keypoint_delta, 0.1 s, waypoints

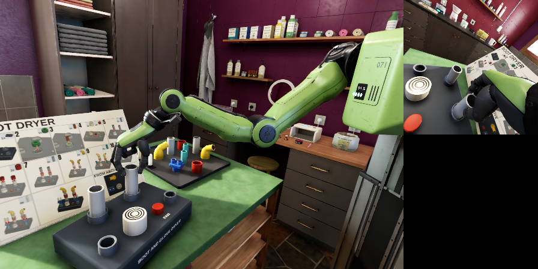R -174 286 549, -2 100 -2, -95 -2 -30, 26, tips 15 27 124, 24 67 125, 5 67 125, -10 43 56. Base. Camera 431, 2 30 96, 100 -7 0

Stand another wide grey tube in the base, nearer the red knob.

R501520500488499496516501504t502532488i497483494m500484493r500500500 B500500500
